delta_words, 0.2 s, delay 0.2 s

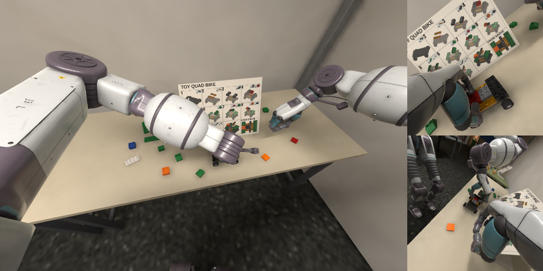R 347 477 428, 0 100 1, -99 0 -16, 0, tips 23 48 132, 30 67 135, 9 55 79. L 79 564 351, -1 100 0, 11 0 -99, 14, tips 25 -34 133, 26 -80 135, 9 -56 79. Base. Head 6 51. Camera 605, 0 77 63, 100 0 0

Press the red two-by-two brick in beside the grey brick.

R right 0t502512494i501489493m500500501 L down 1 tipaway 0 close 2t500501500i499500500m500500500 B500500500
